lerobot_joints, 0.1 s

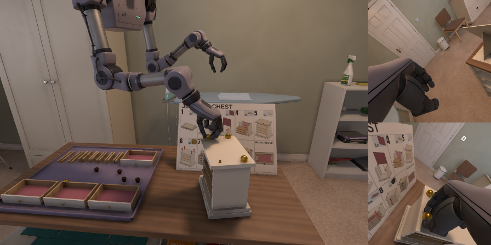R joints 6 5 93 12 -62 -11, 514 -279 1029, -1 1 -100, 99 17 -1, 11, tips 14 33 124, 22 59 125, 5 59 125, -12 41 58, -27 38 53. L joints -3 8 129 6 -83 -1, 447 300 1191, 10 6 -99, -99 8 -10, 25, tips 15 -27 124, 22 -67 125, 5 -66 125, -13 -67 122, -32 -68 110. Torso joints 734. Base. Camera 646 -953 1329, -30 89 -35, 95 31 -2
{"right_j1.pos": 5.6, "right_j2.pos": 4.6, "right_j3.pos": 92.5, "right_j4.pos": 11.5, "right_j5.pos": -62.1, "right_j6.pos": -10.7, "right_grip.pos": 12, "right_thumb_x.pos": 14.5, "right_thumb_y.pos": 33.4, "right_thumb_z.pos": 123.8, "right_index_x.pos": 21.5, "right_index_y.pos": 59.4, "right_index_z.pos": 124.8, "right_middle_x.pos": 5.0, "right_middle_y.pos": 59.5, "right_middle_z.pos": 125.2, "right_ring_x.pos": -11.5, "right_ring_y.pos": 40.5, "right_ring_z.pos": 58.0, "right_little_x.pos": -27.3, "right_little_y.pos": 38.5, "right_little_z.pos": 53.4, "left_j1.pos": -2.9, "left_j2.pos": 8.2, "left_j3.pos": 129.1, "left_j4.pos": 5.5, "left_j5.pos": -83.1, "left_j6.pos": -0.5, "left_grip.pos": 26, "left_thumb_x.pos": 15.4, "left_thumb_y.pos": -26.9, "left_thumb_z.pos": 124.2, "left_index_x.pos": 22.2, "left_index_y.pos": -66.8, "left_index_z.pos": 125.2, "left_middle_x.pos": 5.0, "left_middle_y.pos": -66.4, "left_middle_z.pos": 125.2, "left_ring_x.pos": -12.5, "left_ring_y.pos": -66.6, "left_ring_z.pos": 121.9, "left_little_x.pos": -32.4, "left_little_y.pos": -67.7, "left_little_z.pos": 109.7, "t1.pos": 734.1, "forward.pos": 0.0, "left.pos": 0.0, "turn_left.pos": 0.0}

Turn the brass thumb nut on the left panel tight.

{"right_j1.pos": 5.3, "right_j2.pos": -3.4, "right_j3.pos": 89.1, "right_j4.pos": -16.1, "right_j5.pos": -59.7, "right_j6.pos": 21.3, "right_grip.pos": 0, "right_thumb_x.pos": 16.5, "right_thumb_y.pos": 48.1, "right_thumb_z.pos": 118.8, "right_index_x.pos": 20.6, "right_index_y.pos": 51.0, "right_index_z.pos": 121.9, "right_middle_x.pos": 5.0, "right_middle_y.pos": 51.0, "right_middle_z.pos": 121.2, "right_ring_x.pos": -11.5, "right_ring_y.pos": 41.3, "right_ring_z.pos": 57.0, "right_little_x.pos": -27.3, "right_little_y.pos": 39.3, "right_little_z.pos": 51.9, "left_j1.pos": -2.9, "left_j2.pos": 8.1, "left_j3.pos": 129.1, "left_j4.pos": 5.4, "left_j5.pos": -83.1, "left_j6.pos": -0.6, "left_grip.pos": 26, "left_thumb_x.pos": 15.3, "left_thumb_y.pos": -27.0, "left_thumb_z.pos": 124.2, "left_index_x.pos": 22.4, "left_index_y.pos": -67.1, "left_index_z.pos": 125.8, "left_middle_x.pos": 5.0, "left_middle_y.pos": -66.2, "left_middle_z.pos": 124.9, "left_ring_x.pos": -12.8, "left_ring_y.pos": -66.6, "left_ring_z.pos": 121.9, "left_little_x.pos": -32.4, "left_little_y.pos": -67.8, "left_little_z.pos": 109.7, "t1.pos": 734.1, "forward.pos": 0.2, "left.pos": -0.1, "turn_left.pos": 0.0}
